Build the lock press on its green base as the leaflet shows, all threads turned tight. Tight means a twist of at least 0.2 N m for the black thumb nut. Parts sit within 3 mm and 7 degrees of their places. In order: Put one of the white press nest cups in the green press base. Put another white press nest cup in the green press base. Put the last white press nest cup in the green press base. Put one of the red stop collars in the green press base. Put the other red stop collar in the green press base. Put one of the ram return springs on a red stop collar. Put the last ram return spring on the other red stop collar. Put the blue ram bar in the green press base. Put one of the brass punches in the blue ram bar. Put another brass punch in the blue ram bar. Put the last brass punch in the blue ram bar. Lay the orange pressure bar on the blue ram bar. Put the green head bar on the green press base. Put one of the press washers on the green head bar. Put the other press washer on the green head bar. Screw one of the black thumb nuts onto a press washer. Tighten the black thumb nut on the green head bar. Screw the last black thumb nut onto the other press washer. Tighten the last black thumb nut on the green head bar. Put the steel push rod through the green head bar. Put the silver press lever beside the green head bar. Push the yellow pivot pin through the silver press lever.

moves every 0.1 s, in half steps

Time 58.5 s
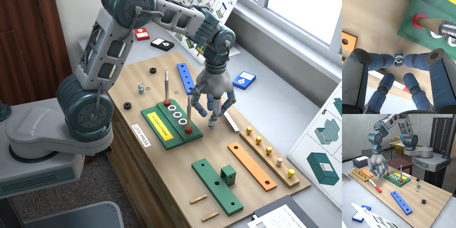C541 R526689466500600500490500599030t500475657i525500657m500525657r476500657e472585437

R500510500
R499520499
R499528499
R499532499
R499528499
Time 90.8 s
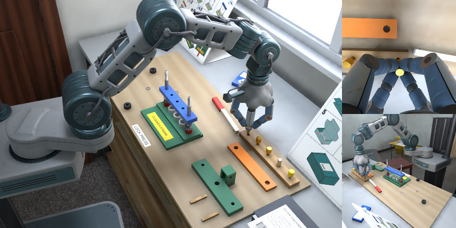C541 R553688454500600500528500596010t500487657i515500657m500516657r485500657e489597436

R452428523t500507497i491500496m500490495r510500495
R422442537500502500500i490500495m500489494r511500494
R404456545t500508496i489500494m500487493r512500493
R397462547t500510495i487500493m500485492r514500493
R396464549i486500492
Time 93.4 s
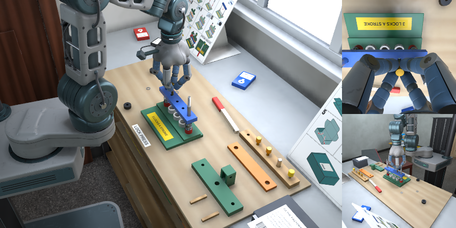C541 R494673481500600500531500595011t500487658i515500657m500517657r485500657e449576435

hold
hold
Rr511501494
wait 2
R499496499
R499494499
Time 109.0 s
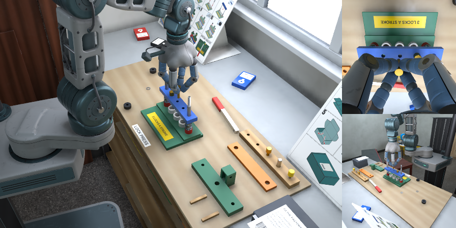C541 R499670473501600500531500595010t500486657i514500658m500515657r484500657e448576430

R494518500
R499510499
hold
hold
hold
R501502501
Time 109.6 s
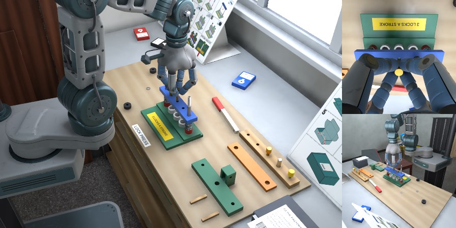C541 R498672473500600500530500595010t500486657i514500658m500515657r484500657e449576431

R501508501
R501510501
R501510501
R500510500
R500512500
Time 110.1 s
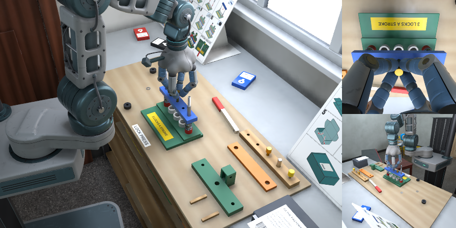C541 R499674473500600500530500595010t500486657i514500658m500515657r484500657e450576432

R500512500
R500512500
R500512500
R500510500
R500510500
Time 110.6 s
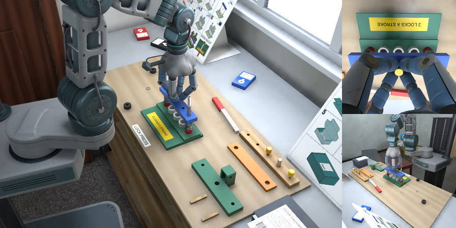C541 R499677473500600500530500595010t500486657i514500658m500515657r484500657e451576433

R500510500t500508496i484501491m500484491r515501492
R500510500
R500510500
R500508500
hold
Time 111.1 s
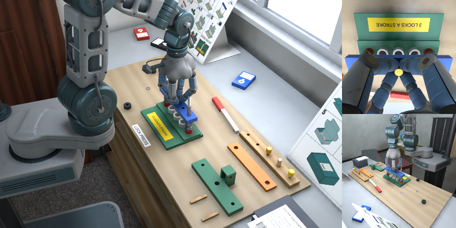C541 R499680473500600500530500595010t500486657i514500658m500515657r484500657e452577434

hold
Rt500506497i488501494m500488494r511501495
Rt500502499i496500498m500496498r504500498
Rt500499500i501500500m500501500r499500500
Rt500497500i503500500m500503500r497500500
Rt500495500i505500500m500505500r495500500
Rt500493500i509500500m500507500r493500500
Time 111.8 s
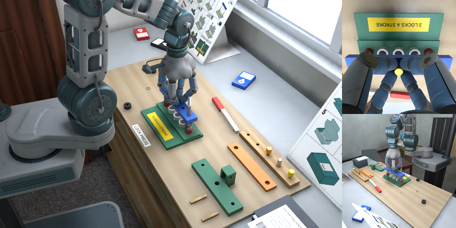C541 R499680473500600500530500595017t500482657i516500658m500519658r481500658e452577434

Rt500495500i509500500m500504500r495500500
Ri508500500r496500500
Ri503500500r499500500
Ri499500500
R500496500
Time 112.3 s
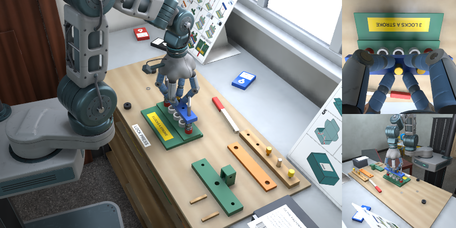C541 R499680473500600500530500595026t500477657i525500658m500522658r476500658e452577434

R500482500i498500500
R503466500r501500500
R520444496
R542432492r501500500
R576452485
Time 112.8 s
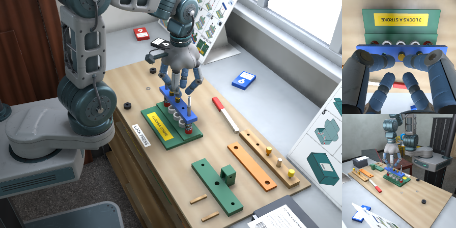C541 R503669473500600500530500595026t500477657i523500658m500522658r477500658e450576432

R604486478
R618512472
R617520466500498500500
R611522455
R608524447
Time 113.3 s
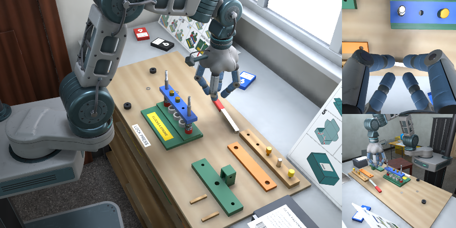C541 R531670465499600500529501596026t500477657i523500658m500522658r477500658e469582436

R602524436
R594522426
R588522415
R582522410
R575524409500498497500
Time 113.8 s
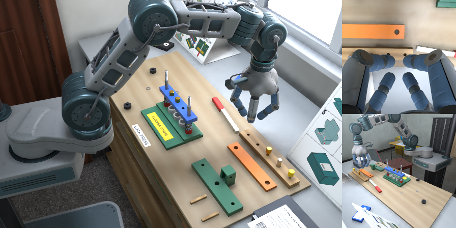C541 R554675445499600500530500596026t500477657i523500658m500522658r477500658e486593431

R564526415
R545540439
R524552468
R509548490
R503534497
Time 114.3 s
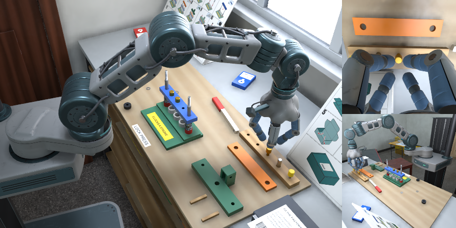C541 R565686432500600500529500596026t500477657i523500658m500522658r477500658e495603426

R500518500
hold
hold
hold
R500500500
R500508500
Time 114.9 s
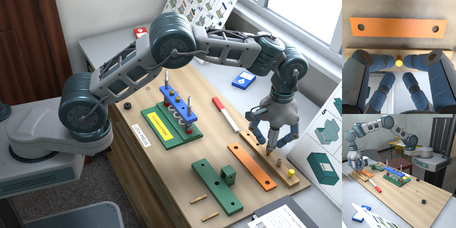C541 R565688432500600500529500596026t500477657i523500658m500522658r477500658e495603426

R500524500
R500534500
R500534500
R500522500
R500510500
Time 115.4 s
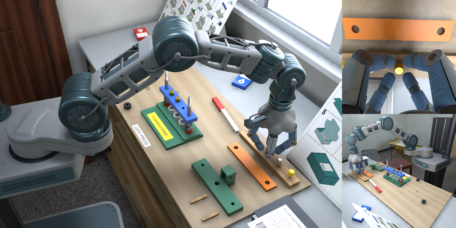C541 R565695432500600500529500596026t500477657i523500658m500522658r477500658e497605426

hold
hold
hold
Rt500504500i495500500m500495500r505500500
hold
Rt500505500i495500500m500495500r505500500
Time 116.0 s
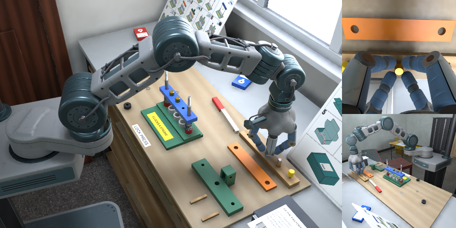C541 R565695432500600500529500596019t500481657i519500658m500519658r481500658e497605426

Rt500505500i495500500m500495500r505500500
Rt500505500i495500500m500495500r505500500
Rt500505500i495500500m500495500r505500500
Rt500502499i496500498m500496498r504500498
Rt500505496i491500494m500490494r509500494
Rt500509494i485500491m500485491r515500491
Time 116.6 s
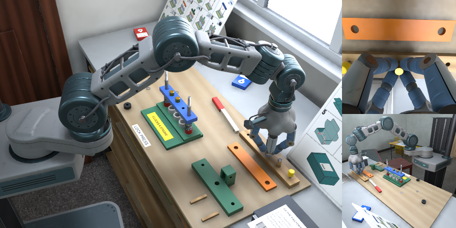C541 R565695432500600500529500596011t500485657i515500657m500515658r485500657e497605426

Ri485500491m500484491
R500492500m500485492
R500476500i486500493
R494454503
R485430508
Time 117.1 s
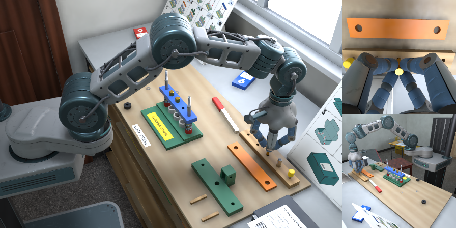C541 R564689432500600500529500596010t500485657i515500657m500515657r485500657e496603426

R463424520
R435430535
R416440545500502500500
R409444547e422440502
R407448548
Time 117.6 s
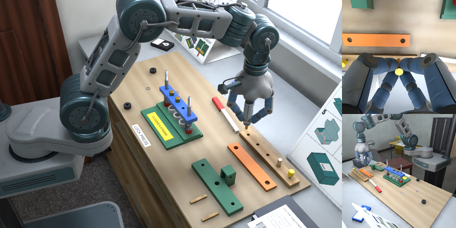C541 R546672442501600500529500596010t500485657i515500657m500515657r485500657e479588428

R407448548
R407448551
R409448549500502503500
R407448548
R407448548
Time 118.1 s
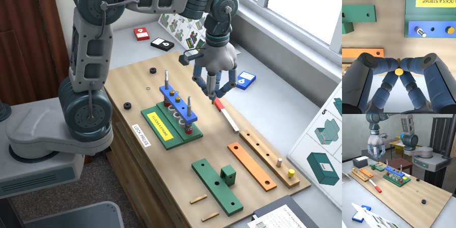C541 R522658455501600500530500595010t500485657i515500657m500515657r485500657e458578428

R407456551
R409472549
R424506542
R450548528
R477574514
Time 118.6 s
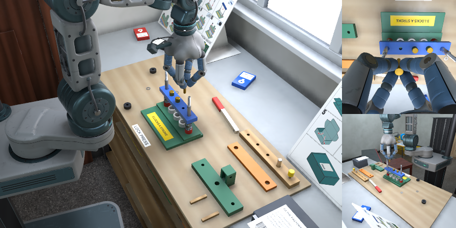C541 R504660465501600500530500595010t500485657i515500657m500515657r485500657e445576426

R492576503
R497558500
R500540500
R500522500
hold
